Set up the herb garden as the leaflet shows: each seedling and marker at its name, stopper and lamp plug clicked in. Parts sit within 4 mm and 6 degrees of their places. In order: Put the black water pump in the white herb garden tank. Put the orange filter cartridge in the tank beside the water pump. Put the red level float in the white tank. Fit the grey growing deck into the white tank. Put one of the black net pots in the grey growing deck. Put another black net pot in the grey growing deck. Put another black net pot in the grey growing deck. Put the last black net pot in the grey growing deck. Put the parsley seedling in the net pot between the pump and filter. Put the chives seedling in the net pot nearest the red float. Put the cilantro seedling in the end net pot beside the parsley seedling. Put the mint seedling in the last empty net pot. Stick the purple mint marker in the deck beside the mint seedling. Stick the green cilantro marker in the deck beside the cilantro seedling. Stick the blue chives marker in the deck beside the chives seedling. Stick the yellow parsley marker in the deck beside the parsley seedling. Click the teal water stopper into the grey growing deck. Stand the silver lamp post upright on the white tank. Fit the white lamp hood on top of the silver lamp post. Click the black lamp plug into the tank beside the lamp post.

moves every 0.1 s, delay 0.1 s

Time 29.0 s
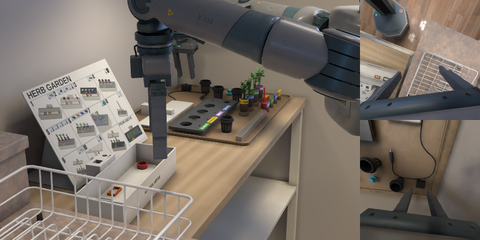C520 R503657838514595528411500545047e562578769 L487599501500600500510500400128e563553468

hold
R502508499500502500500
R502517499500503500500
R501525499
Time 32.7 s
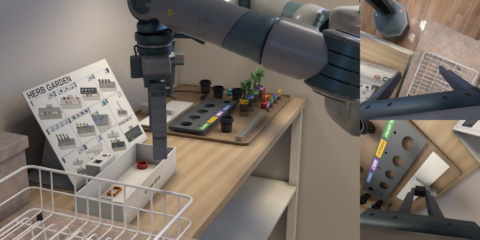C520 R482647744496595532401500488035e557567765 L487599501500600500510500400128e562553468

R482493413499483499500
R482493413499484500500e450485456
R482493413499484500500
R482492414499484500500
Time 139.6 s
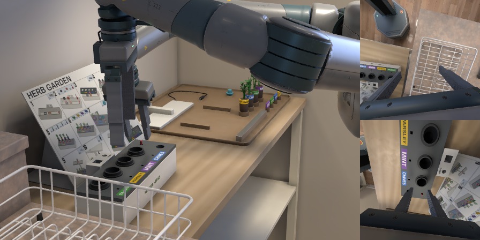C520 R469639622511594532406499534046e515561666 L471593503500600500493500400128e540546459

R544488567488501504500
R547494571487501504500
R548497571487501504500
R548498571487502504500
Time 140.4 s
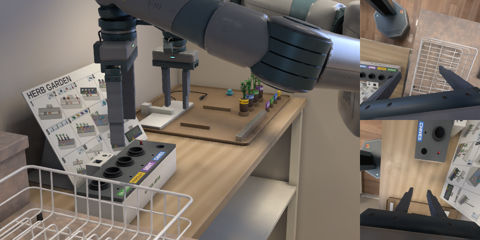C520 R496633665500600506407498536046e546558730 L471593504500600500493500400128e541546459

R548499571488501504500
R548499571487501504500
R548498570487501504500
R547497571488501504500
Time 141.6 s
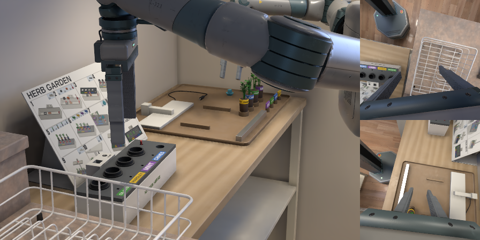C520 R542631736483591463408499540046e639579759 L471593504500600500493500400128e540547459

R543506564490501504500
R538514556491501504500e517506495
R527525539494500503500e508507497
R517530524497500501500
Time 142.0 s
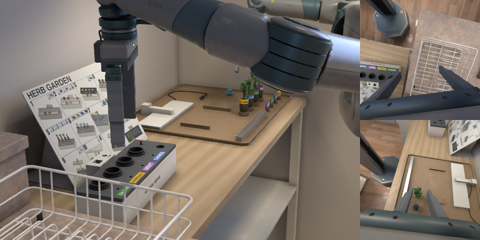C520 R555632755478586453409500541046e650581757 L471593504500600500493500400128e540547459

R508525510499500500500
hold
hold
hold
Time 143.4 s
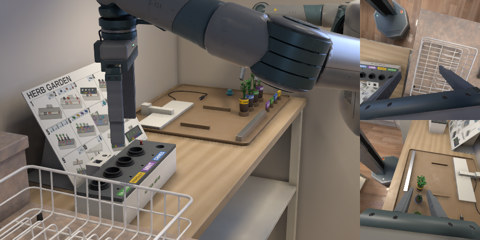C520 R560641763477583449409500542046e651583756 L471593504500600500493500400128e540547459

R492525482
R492529481
R492529480
R493527482e496501501
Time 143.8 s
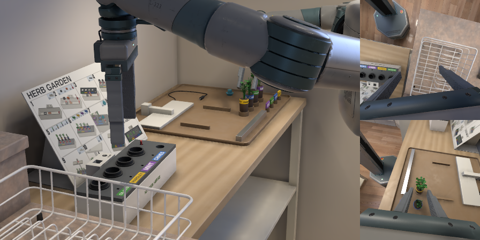C520 R558649759477583449409500541046e650582757 L471593504500600500493500400128e540547459

R494521485e495504501
R496515489e496503501
R498508493
hold
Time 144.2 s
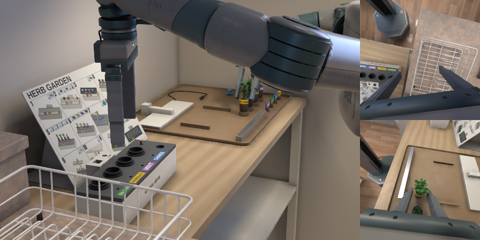C520 R555657754477583449409500541046e648583757 L471593504500600500493500400128e540547459

hold
hold
R501499499500500500483
hold
hold
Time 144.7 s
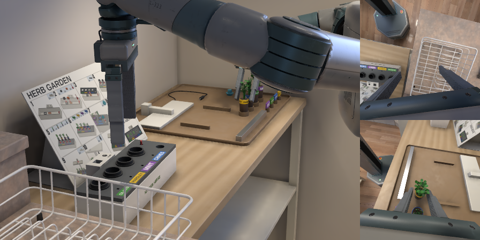C520 R555658753477583449409500541038e648583757 L471593504500600500493500400128e540547459

hold
hold
R501499499500500500496
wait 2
R501484498
R499469496
R494458487
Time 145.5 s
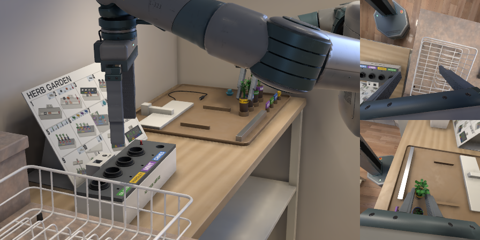C520 R555657753477583449409500542032e648583757 L471593504500600500493500400128e540547459

R487457476500499500500
R477463459e489498503
R469470445
R462478435500499500500
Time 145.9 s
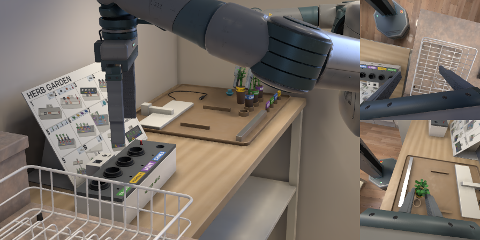C520 R552644747477583449409500541032e648582757 L471593504500600500493500400128e540547459

R459484429
R458487427499499501500
R458489425499499501500
R458489425499499501500
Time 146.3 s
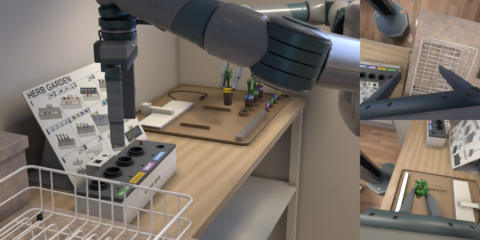C520 R538638725478584450408500540032e638579759 L471593504500600500493500400128e540547459

R457490425499499501500
R457490425499499501500
R457490425e428483497 Le499501501
R457490425499499501500
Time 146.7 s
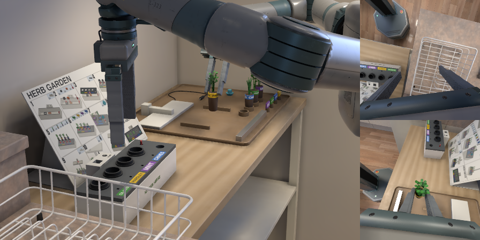C520 R522635698479583449408500539032e620575761 L471593504500600500493500400128e540547459

R457489426
R457489426500499501500
R457490426
R457490425499499501500e418481469
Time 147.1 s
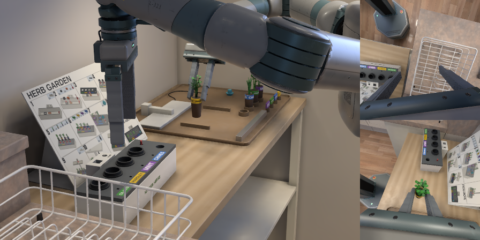C520 R508632673479583449407500538032e595568758 L471593504500600500493500400128e540547459

R456490426499499501500e420480463
R457490426
R457490426
R457490426500499501500
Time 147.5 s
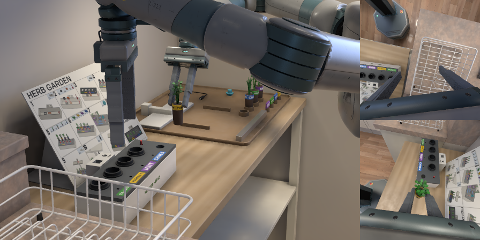C520 R493629649480583448407500536032e569562747 L471593504500600500493500400128e540547459

R456490426e432488444
R456490426e436488439
R456490426499499501500e441490436
R456490426
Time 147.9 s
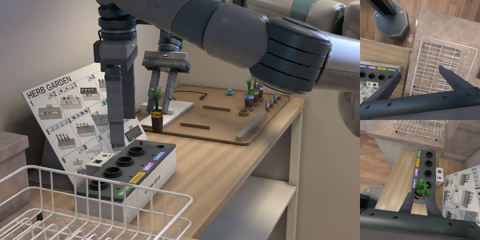C520 R479626625481583448406501535032e546557729 L471593504500600500493500400128e540547459

R456489427
R456491427
R457494428500500501500
R461503435
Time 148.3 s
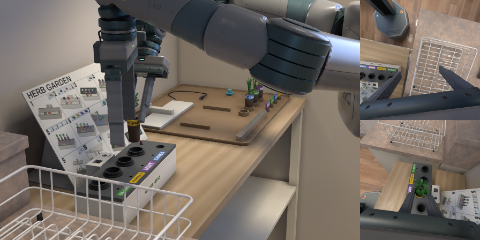C520 R465623600482583448406501534032e529555707 L471593504500600500493500400128e540547459

R467513445
R478524464499500502500
R487528481e489521476
R495522494e495515490
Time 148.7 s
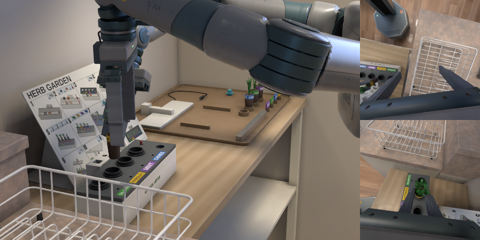C520 R455628583482583448406501534032e519560687 L471593503500600500493500400128e540547459

Re497508494
R500503501500500500500
R501500501
hold
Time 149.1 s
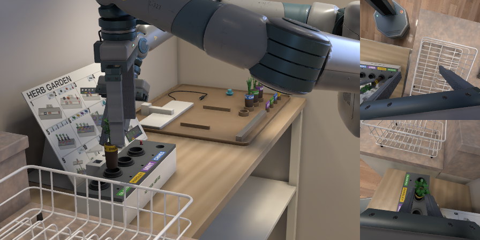C520 R454633582481583447406500534032e518562685 L471593504500600500493500400128e540547459

hold
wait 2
R502499503
R502499504
hold
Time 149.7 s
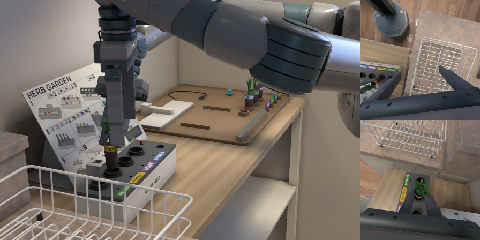C520 R453633582481583447406500534032e518563684 L471593504500600500493500400128e540547459

hold
hold
R501501501
R502507500
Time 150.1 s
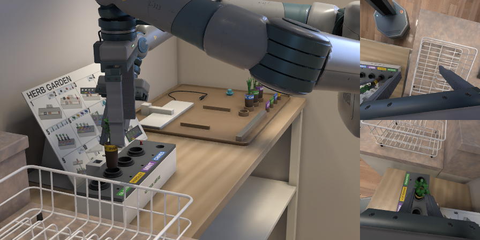C520 R454633583481583447406500534032e518563685 L471593504500600500493500400128e540547459

R502515500
R502523500
R501527501
R501526501
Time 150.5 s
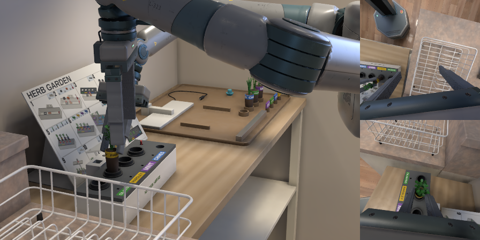C520 R454637582481583447406500534032e518565685 L471593504500600500493500400128e540547459

R501524501500501501500
R501518501
R501513501
R502507501
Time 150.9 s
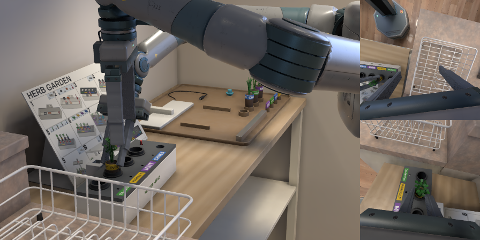C520 R454646582480583447406500534032e517570684 L471593504500600500493500400128e540547459

hold
hold
R501501501500500500512
R501500501
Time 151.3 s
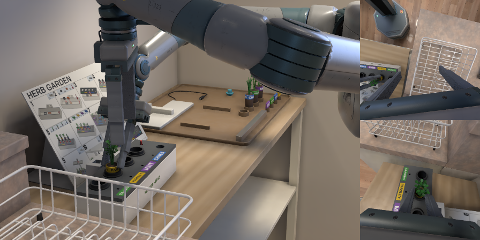C520 R454647582480583447406499534032e517571684 L471593504500600500493500400128e540547459

hold
hold
hold
hold
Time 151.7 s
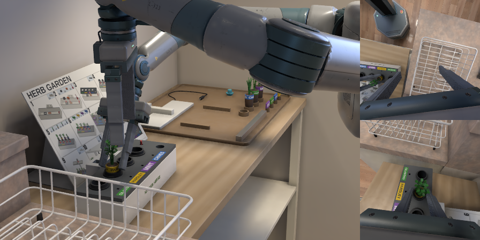C520 R454647582480583447406500534044e517571684 L471593504500600500493500400128e540547459

hold
R504487508
R507475516
R510465524
R515465530501499499503
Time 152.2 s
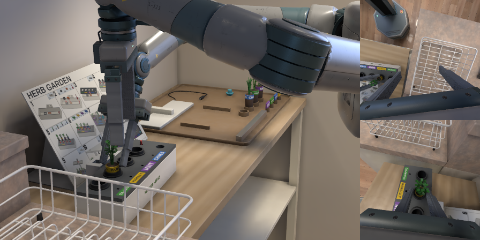C520 R454646583480583447406500534044e518569686 L471593504500600500493500400128e540547459

R523474541505498499500e514476530
R532485551509497498500e518476535
R541495563512496498500e523475541
R547500571514495498500e526479543
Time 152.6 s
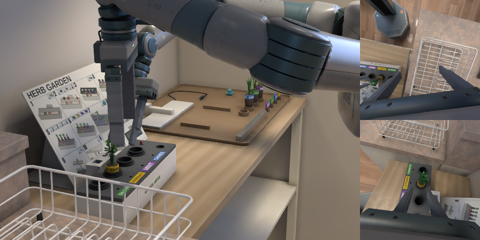C520 R460635596481585451406498533047e523561697 L471593504500600500493500400128e540547459

R550502576516494497500e530480545
R552502578516494497500e532480543
R552502578517495497500
R552503578517495497500
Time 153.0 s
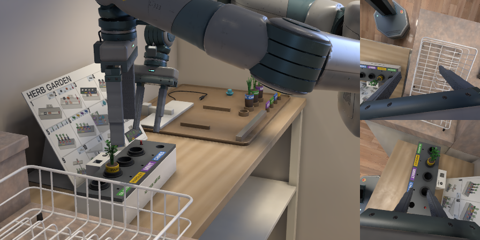C520 R476635620485592464404495527047e533553712 L471593504500600500493500400128e540547459

R551503578517495497500
R551502578516494497500e538488536
R551502578516494497500
R552501578517495497500
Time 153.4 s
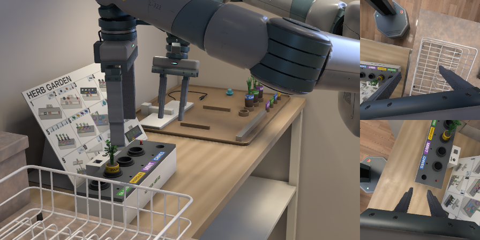C520 R492636645489597480402493521047e546548726 L471593504500600500493500400128e540547459

R552502578517495497500
R551501578517495497500e546500533
R551501578517495497500
R551501578517495497500e551515534
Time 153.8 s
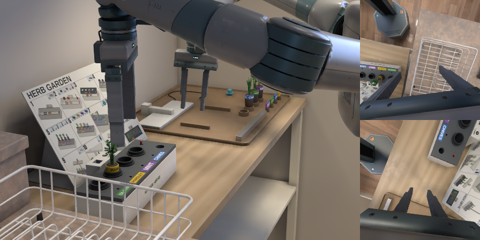C520 R509637670492600497401492514047e562547739 L471593504500600500493500400128e540547459

R551500578517495497500e554524534
R551500579517495497500
R550500579517495497500e561533529
R550500579518495497500
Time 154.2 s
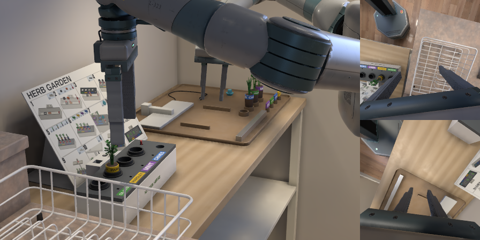C520 R523637693493599513401492507047e581553751 L471593504500600500493500400128e540547459

R550499578518495497500
R551499578518495497500
R551499578517495497500
R551499577517496497500
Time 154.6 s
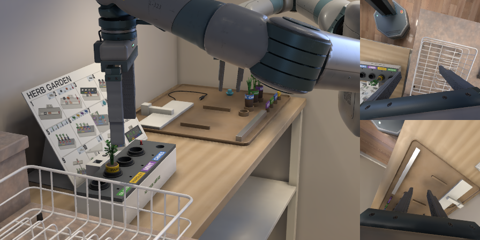C520 R541637721494594532400494499047e605566759 L471593504500600500493500400128e540547459

R550499577517496497500
R548501573517496497500e575535494
R540507559514497497500
R529513542511498498500
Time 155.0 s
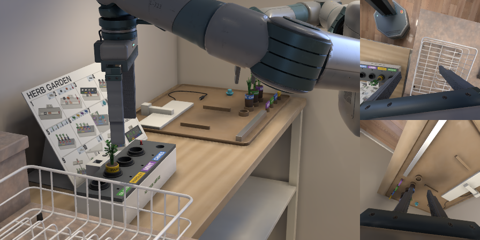C520 R556637746494588548400497493047e632581760 L471593504500600500493500400128e540547459

R516512523
hold
hold
hold
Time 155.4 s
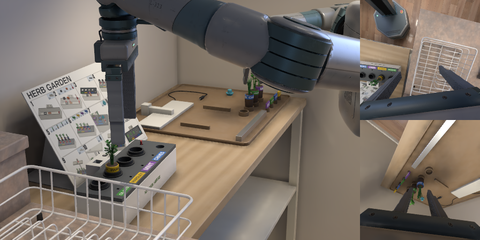C520 R563641757495583555400500491047e643584758 L471593504500600500493500400128e540547459

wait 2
R501499500
hold
R500499499
R500499498
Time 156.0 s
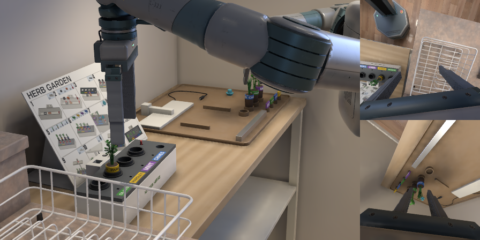C520 R564641757495583556400500491047e643584758 L471593504500600500493500400128e540547459

hold
hold
hold
R500508506500499500500
R499517512
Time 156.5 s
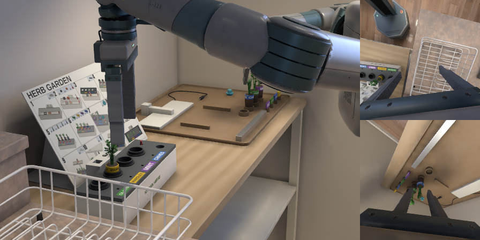C520 R563641757495583556400500491047e642584758 L471593504500600500493500400128e540547459

R498526518
R498529521
R499529521
R499527519
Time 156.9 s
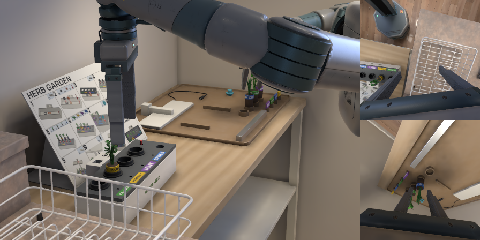C520 R562648762495583556400500490047e644584758 L471593504500600500493500400128e540547459

R500522514
R500515510
R500508505
R500503503
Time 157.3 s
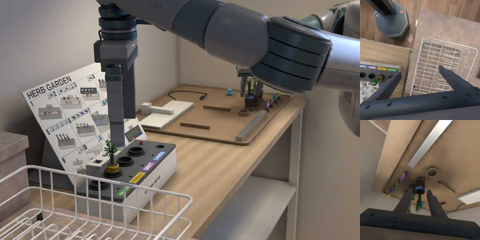C520 R562657767495583556400500490047e644583758 L471593504500600500493500400128e540547459

hold
hold
hold
R501499499500500500482
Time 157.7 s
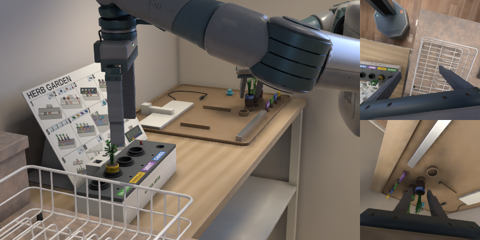C520 R562658768494583556401500490047e644583758 L471593504500600500493500400128e540547459

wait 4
R501499499500500500497
R501499499500500500497
R501499499500500500497
R501499499500500500497
R501499500500500500497
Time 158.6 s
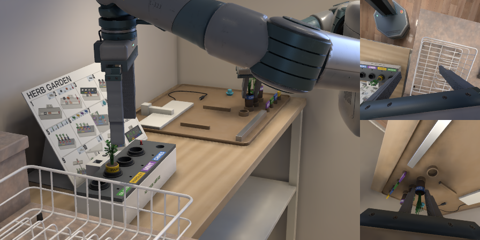C520 R562658768495583556401500490032e644583758 L471593504500600500493500400128e540547459

R501496499500500500497
R499484497500500500497
R496472491500500500497
R485468474
R473472455500499501500
